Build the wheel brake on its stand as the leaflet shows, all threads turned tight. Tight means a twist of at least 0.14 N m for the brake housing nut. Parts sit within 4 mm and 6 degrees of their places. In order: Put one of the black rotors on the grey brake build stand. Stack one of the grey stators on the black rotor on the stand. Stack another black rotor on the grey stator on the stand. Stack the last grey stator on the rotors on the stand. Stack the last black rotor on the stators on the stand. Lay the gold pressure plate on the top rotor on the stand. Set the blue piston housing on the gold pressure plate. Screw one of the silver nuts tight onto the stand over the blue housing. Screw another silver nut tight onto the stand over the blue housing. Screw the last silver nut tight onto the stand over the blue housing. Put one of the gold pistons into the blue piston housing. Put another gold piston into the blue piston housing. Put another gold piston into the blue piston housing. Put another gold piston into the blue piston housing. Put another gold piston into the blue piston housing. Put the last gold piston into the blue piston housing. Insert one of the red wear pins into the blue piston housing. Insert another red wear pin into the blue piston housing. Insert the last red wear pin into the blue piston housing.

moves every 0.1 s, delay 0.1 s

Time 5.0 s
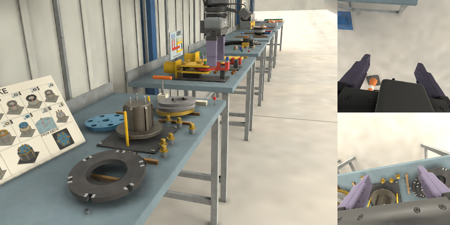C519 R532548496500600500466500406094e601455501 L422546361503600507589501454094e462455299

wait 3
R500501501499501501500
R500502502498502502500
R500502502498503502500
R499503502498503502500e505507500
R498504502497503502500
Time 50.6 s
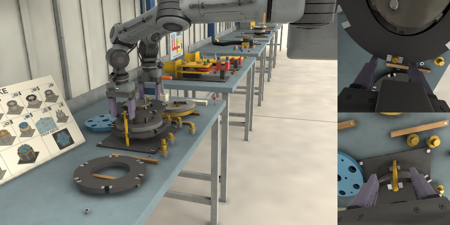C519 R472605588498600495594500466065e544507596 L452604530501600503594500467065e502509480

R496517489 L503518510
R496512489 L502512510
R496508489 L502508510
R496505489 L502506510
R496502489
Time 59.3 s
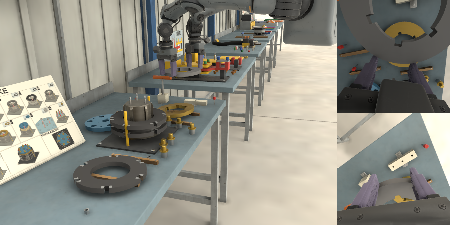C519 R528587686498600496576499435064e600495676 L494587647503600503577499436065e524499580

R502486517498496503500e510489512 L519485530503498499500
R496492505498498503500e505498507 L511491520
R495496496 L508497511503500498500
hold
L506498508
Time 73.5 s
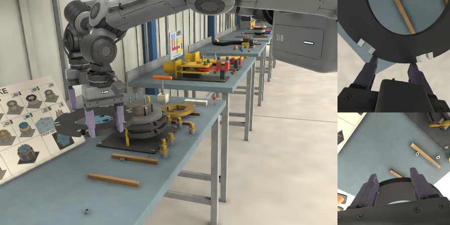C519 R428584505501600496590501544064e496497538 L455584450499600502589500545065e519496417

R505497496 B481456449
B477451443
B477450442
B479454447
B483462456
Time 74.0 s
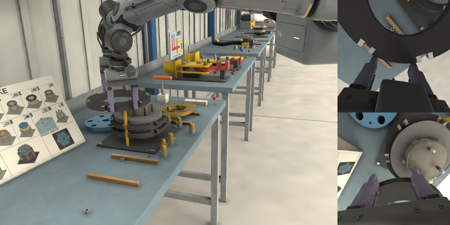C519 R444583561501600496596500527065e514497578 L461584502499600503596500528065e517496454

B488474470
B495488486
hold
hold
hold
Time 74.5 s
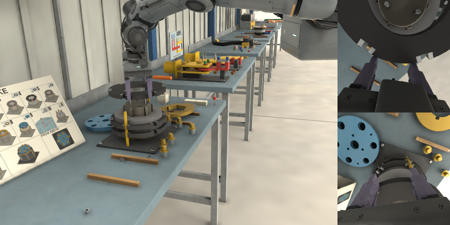C519 R456583589500600496598501518065e528496598 L467584529500600503598500518065e519496475

hold
hold
hold
hold
hold
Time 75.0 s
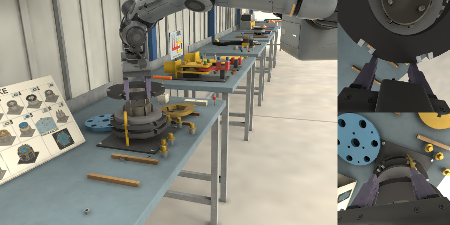C519 R456583589500600496598501517065e528497598 L467584528500600503598500518065e519496475

R503510491 L498508512504500501500
R504522492496500499500 L499519514
R504525491 L500522513504500501500
R502520489 L499519511
R500514488 L497513510
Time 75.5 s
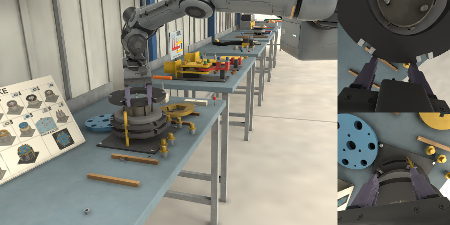C519 R457592590500600496599500516065e528502599 L468593529500600503598500517065e519502477

R500509488 L497507510
R501507489 L498505511
R501506489 L498505511
R501504489
R501500488
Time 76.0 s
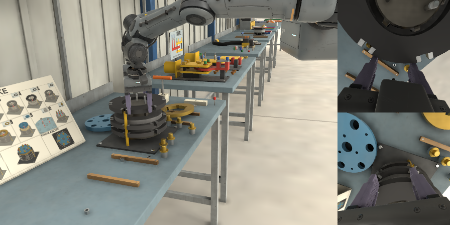C519 R457598590500600496599500516065e527505599 L467598529500600503598500517065e519505478

hold
hold
R501506488 L498505510
R501513488 L498512510
R502513488 L499511510
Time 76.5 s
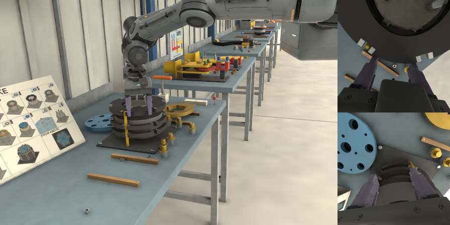C519 R457600590500600496599500516065e527506598 L467601529500600503598500517065e519506478

R502509489 L498507511
R501507488 L498505510
R501506488 L498504510
R501503488
hold
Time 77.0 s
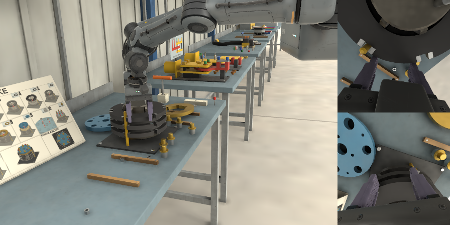C519 R457605590500600496599501516065e527510597 L467605529500600504598500518065e520510479

hold
R500499496 L500498502
R499497502 L501496495
R499488499498501499500 L500488488502502501500
R500480491499503499500 L498482481501504500500
R500477474500506500500 L495480470501507500500
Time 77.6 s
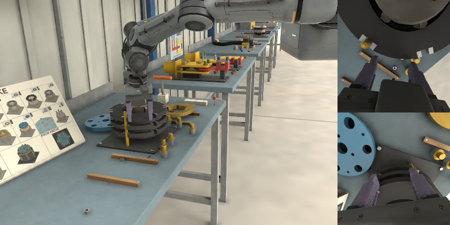C519 R457603590501600493599500516064e527509597 L468603527499600506599500516064e517507472

R502477461500509500500 L492480459501511500500e495476462
R502476454500510500500 L491481453500513500500
R502475454500510500500e497485484 L492480453500513500500
R502474455500510500500e497480482 L492480453500513499500
R502476454500510500500e497482479 L491481452500513499500
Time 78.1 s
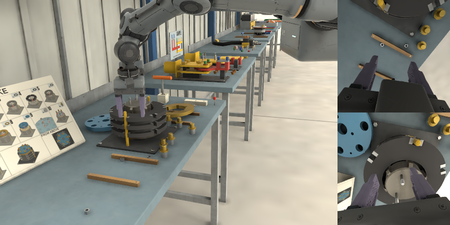C519 R457590569500600493600500501064e526502593 L463592505500600507600500496064e514495452

R503477454499510499500e497485475 L492481453500513500500
R503475454499510499500e498483472 L491480453500512500500
R502476455500510500500e499483471 L491481453500512500500e506490475
R504477455500510500500e500484470 L491481453500513500500e506493476
R508480454500510500500e502485472 L492480452499513500500e506492480
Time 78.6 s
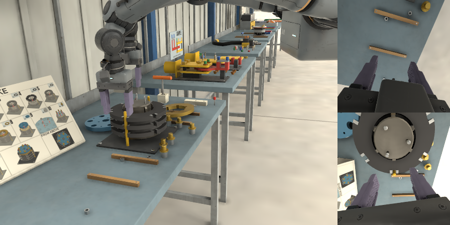C519 R457576544498600493598500481064e524492579 L457581479502600507596500472064e516487436

R513483454500510500500e503487475 L491480453499513500500e506494482
R519489455500511500500e503490481 L492482455500513500500
R524493456500511500500e504488485 L492483457500512500500
R528497458500510500500 L494486466500509500500
R530499459500510500500 L496490477500506500500
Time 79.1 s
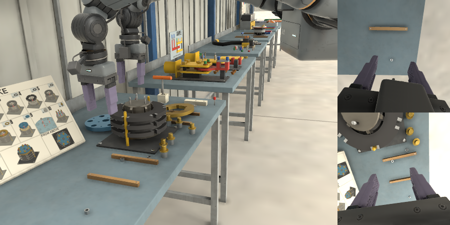C519 R465568518497600494592501461064e525484567 L451571454504600506586500449064e519482427

R531501460499510500500e503494485 L498495488499504500500
R529501462499509500500e504493483
R523500470500507499500 L500500500500500500500
R517500478500505499500
R509500489500503500500
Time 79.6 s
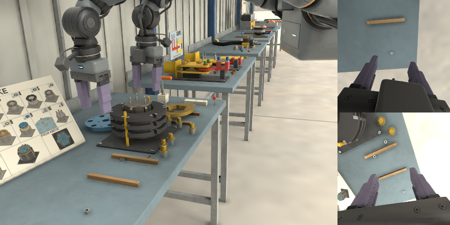C519 R479568497496600494584500446064e527482558 L450568447504600506582500443064e520481426

R503500497
hold
hold
hold
B500496494
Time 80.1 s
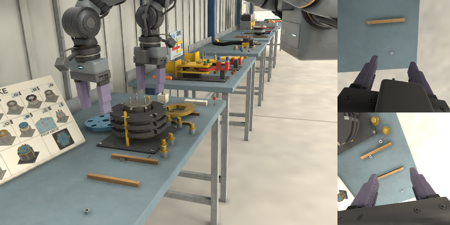C519 R482568493496600495583500444064e527483557 L450568447504600506583500444064e520481426

B500489482
B497481470
B494474459
R501500502 L501501502 B493467449
B493461440
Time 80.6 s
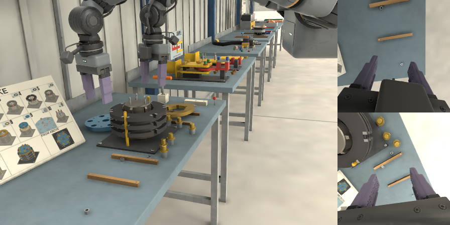C519 R483568516495600495576500435064e533483571 L447568474505600506576500435064e515481442

B494456433
B495453429
B498451426
B500450425
B501451427
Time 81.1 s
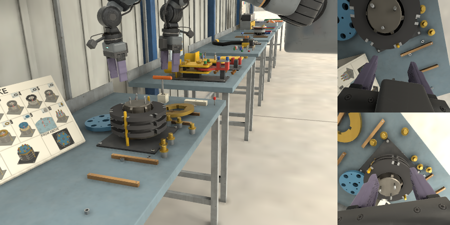C519 R497568576494600496556500417064e559483614 L451568545506600504556500417064e508481494

B500453431
B500457436
B501462443
B501469453
B501476464
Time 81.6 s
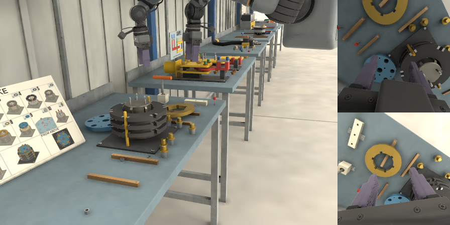C519 R522568628493600498534500406064e592483650 L469568609507600502534500406064e512481547

B500483474
B500491486
hold
hold
hold
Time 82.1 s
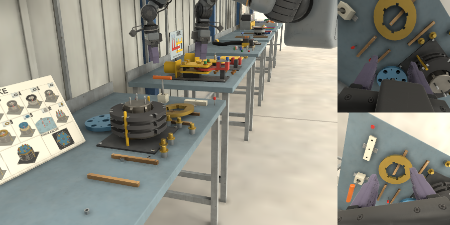C519 R530568640493600498528500404064e605483660 L476568624507600502528500404064e516481564

hold
hold
hold
hold
R500502500 L500502500
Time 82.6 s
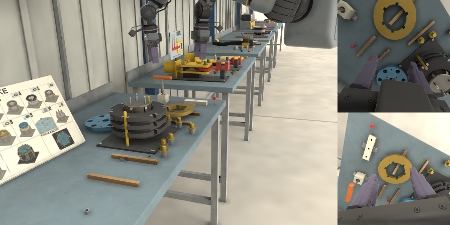C519 R530568640493600498528500404064e605483659 L476568624507600502527500404064e516481564

R500509500e500509500 L500509500e500509500
R500517500e500518500 L500517500e500517500
R501523500e500522500 L501523499e500522500
R500524500e500522500 L500524500e499523500
R500523500e500522500 L500523500e499522500
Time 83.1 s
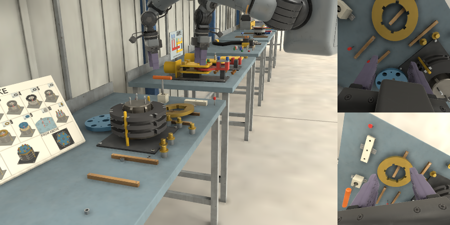C519 R530576640493600498528500404064e605489660 L476576624507600502527500404064e516488564

R500518500e500519500 L500518500e500519500
R500510500e501513500 L500510500e501513500
hold
hold
hold
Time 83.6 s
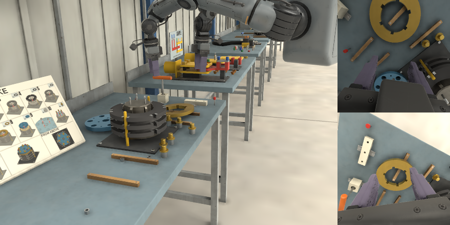C519 R530582640493600498528500404064e605498660 L476582624507600502527500404064e516496564

hold
hold
B502501504
B509502515
B514503523
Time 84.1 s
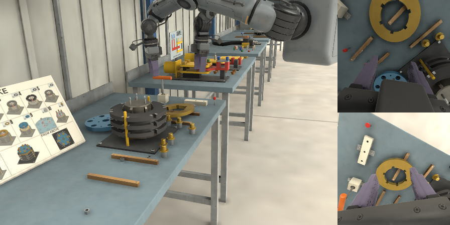C519 R528583638493600498530500404064e602498660 L474583622507600502529500404064e515496562

B513503521
hold
hold
hold
hold
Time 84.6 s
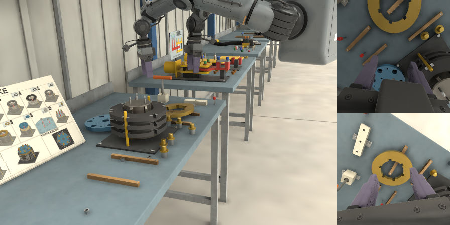C519 R522583636494600498533500406064e595498660 L469583618507600503533500406064e512496559

hold
hold
hold
R501514504500499499500 L501511502500499499500
R501529508499498498500 L501523504499499499500
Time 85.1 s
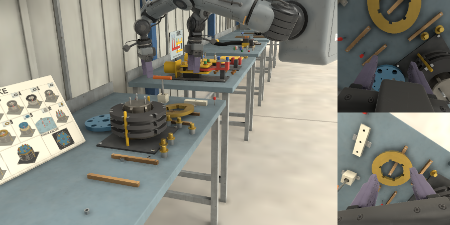C519 R522585637494600498534500406064e595499660 L469584618507600503533500406064e512497560

R502541511498498497500 L503534505499499498500e497526512
R502547513498498497500 L504540506499498497500e497532512
R502550513499497496500 L504544506499497497500
R502549513499497497500 L503544507499498498500
R502540511499498498500 L503543507499498498500e506537521
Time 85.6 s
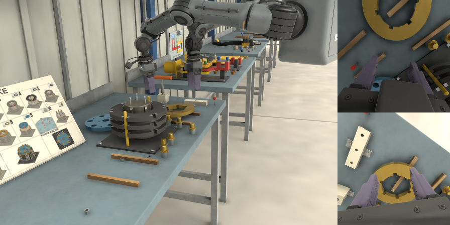C519 R523608643500600495538495407064e592511660 L471604621512599501536496407064e512510566

R501529508499499498500 L504541507499498497500e510538523
R500515505 L503534505499498498500
L501523503499499499500
L500511502
R499500500
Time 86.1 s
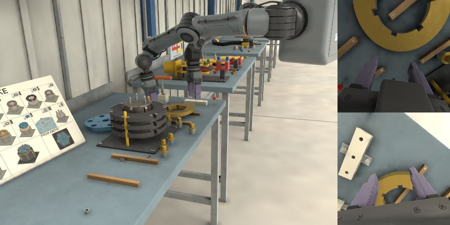C519 R524618646502600494539493408064e591520658 L472622623515599499539493408064e517527577

hold
hold
R501511498 L501510500
R501521498499499500500 L502521500
R502524498 L504525498
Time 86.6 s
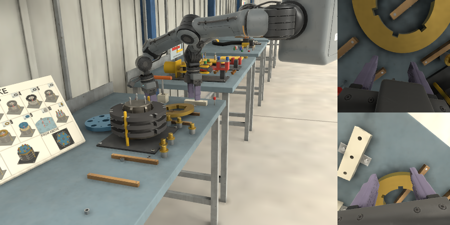C519 R523622645502600493539493408064e591522658 L472625624515599499539493408064e518529577

R500521499500500500500 L503521499
R496513498 L504512501
R493505496 L506504503
R491501496 L507500504
R492501495 L509499504
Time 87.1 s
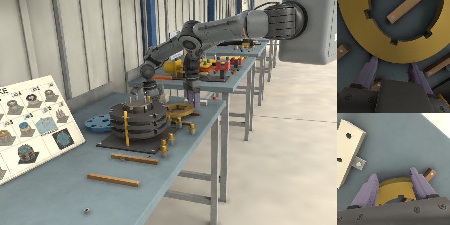C519 R522629644504600493539492408064e588529652 L475632624514599499539493408064e518534577

R492500495 L510500505500500499500
hold
hold
R491491496 L509492506
R491482497 L509483507
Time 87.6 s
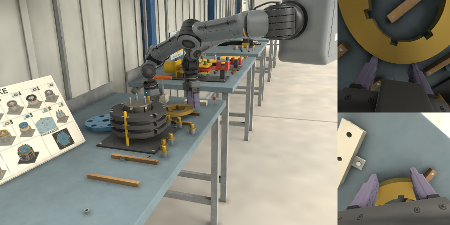C519 R522629644505600494539492408064e588530650 L475632623512599497540493409065e518534577

R491475502499498504500 L510476509502499497500
R492472508499496504500e504475515 L513472512502496497500
R494465513499494504500 L517465515502494497500
R496460517499492505500 L520459516502492498500
R496457519498491505500 L521456518502491499500
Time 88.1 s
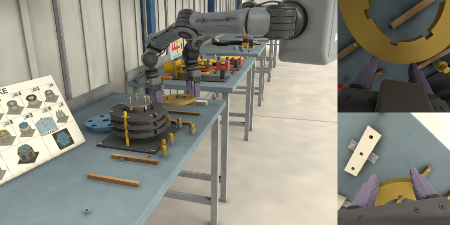C519 R523615650504600495547494412065e589519655 L477617626511599499547494412065e514524572

R497456520498491505500 L522455519502491499500
R498458523498491505500 L523457523502491498500e502471498
R499462527498490504500 L525461527503491498500
R502469532498490504500 L528467533503490499500e508479509
R504475536498490505500 L530473538503491499500e512484517
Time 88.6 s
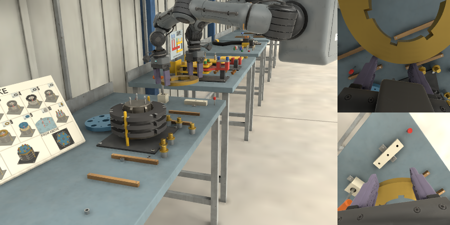C519 R526594667502600496563496422065e597504665 L486595634508600501563496423065e513509569

R505480539498490505500 L531479542503491499500e515490523
R506484539498490504500 L531482544503491499500e518492526
R505485537498491504500 L530483543503491500500e520492527
R504487534498491504500e511501515 L528485541503492500500e521494526
R503489526498493503500e508506512 L524488535503494499500
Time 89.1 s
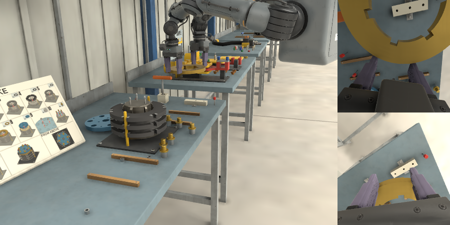C519 R534585694498600497577499436065e607497676 L501585654503600503578499437065e525502583

R501492515497495503500 L518491527503496499500
R497495503 L512494517
hold
R494498492498499502500 L506498508503500498500
L506498508
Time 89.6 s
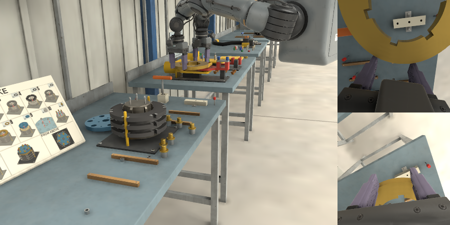C519 R536583700497600497579500439065e608498678 L505583659502600503580500440065e529502588

hold
R494498491
B499506506
B497518516
B493529527
B488539536
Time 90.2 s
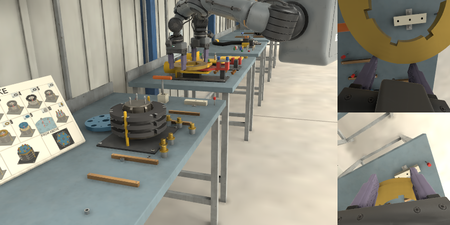C519 R530583694498600497581500442065e600498670 L500583651502600504582500443065e525502576

B484547544
B483554550
B484559554
B486561555
B488560554
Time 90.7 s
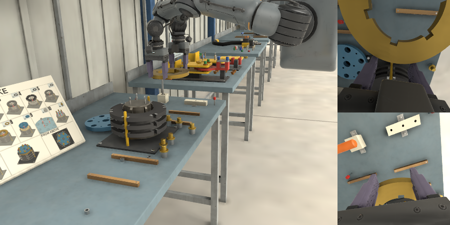C519 R497583643498600497591500458065e569498632 L475583596501600504591500459065e514502525

B489556551
B490550546
B492542539
B494533530
R498498493 B496522519
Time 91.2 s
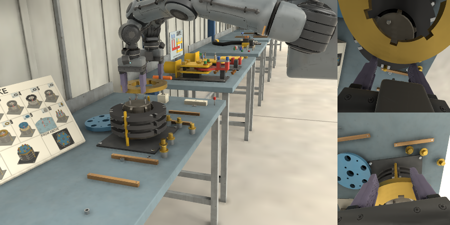C519 R474583594499600496596500473065e549498601 L460583544501600504597500474065e510502487

B498509508
L503498513
hold
hold
hold
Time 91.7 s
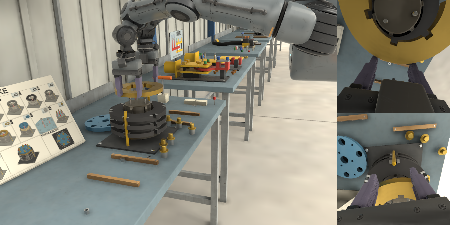C519 R471583585499600496597500477065e546498593 L459583534501600504597500478065e510502478

hold
hold
R494508491496498501500 L499506510503499499500
R490518491496497501500 L496515510502498499500
R491521491 L497519510
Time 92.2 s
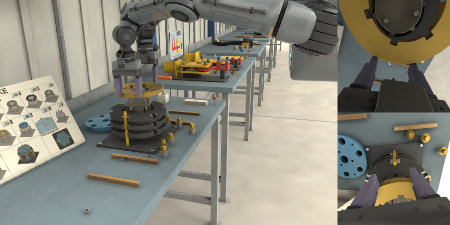C519 R469585584499600496597500478065e545499592 L458585534501600504598500478065e510503479

R495519491496498501500e495519498 L500518510
R497516490 L501516510
R498512490 L502512510
R498508490 L502508510
R498506490 L501506510
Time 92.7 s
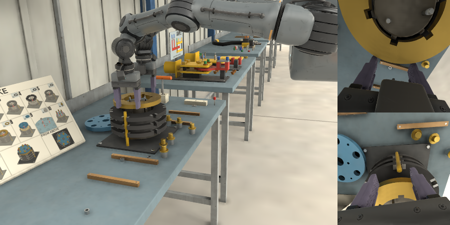C519 R468595585499600495598500479065e542508591 L457595534501600503598500480065e510510482

R498506490 L501506509
R499505490 L502505509
R499502490
hold
hold
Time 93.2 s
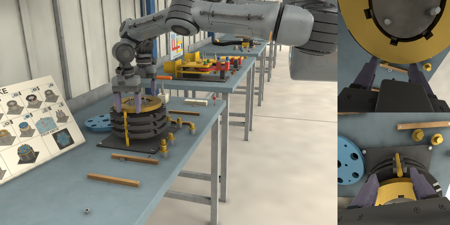C519 R468599585499600495598500479065e542510591 L457598534501600503598500479065e510512482

hold
R498502489 L501502509
R498505489 L501505509
R498506489 L502506509
R498506489 L502505509
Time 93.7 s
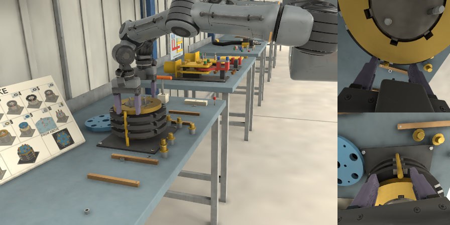C519 R468601585499600495598500479065e542511591 L457600534501600503598500479065e510513482

L502503509
L502500509
hold
L502499509503500500500
hold
hold
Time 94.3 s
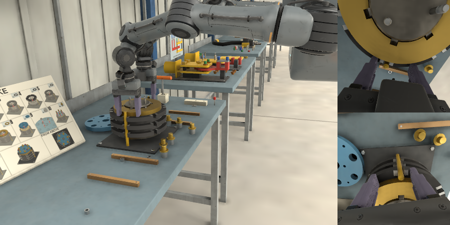C519 R467602585498600495598500479065e542512591 L457602534500600503598500480065e509514482

R500499497 L501498502
R503497505497499500529 L500496495
R510492513498501500500 L500489490
R519491519499502500500 L502485485500500500500
R531495526500503500500 L508491477498500500500
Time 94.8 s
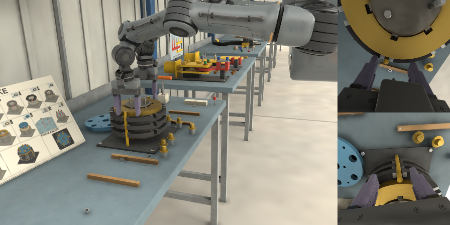C519 R469600587498600493598500479064e544510596 L457599532501600505598501479064e508512476

R540501531500504500500 L513500468497499500500
R543504533500505499500e532492550 L513507469497500500500
R543504533500505499500e534492544 L509508478497500500500
R542503534501505500500 L504505489
R543504535501505499500
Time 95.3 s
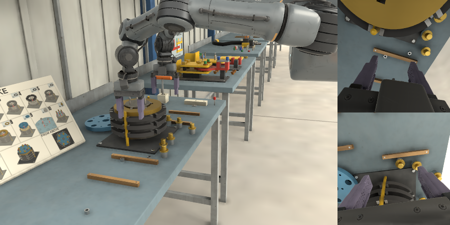C519 R491600603498600493596500471094e561504622 L461599517500600501598500480064e504508461

R543504534500504499500
R542505533500504499500
R542504533500505499500e541507529
R543504534501505499500e543510527
R543504534501505499500
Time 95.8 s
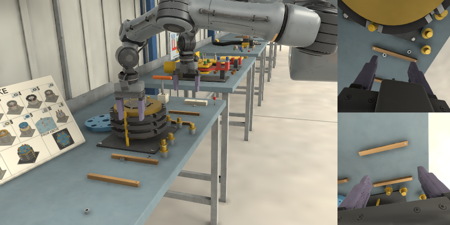C519 R515602621498600494593500463094e584505640 L462599517500600500598500480064e504508460

R542504533500504499500
R542504534500504500500
R542504534501505500500
R543505533501505499500
R542505533501505499500 L500500500
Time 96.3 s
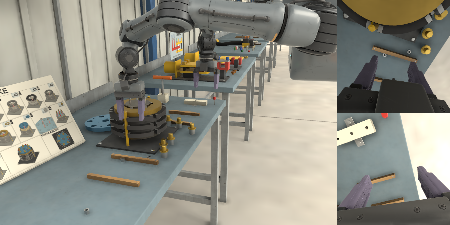C519 R540604639498600496589500454094e610512650 L462600517500600500598500480064e504508460

R542504534501505499500
R542504534500504499500
R542504533500504500500
R543504533501505500500
R543504534501505499500
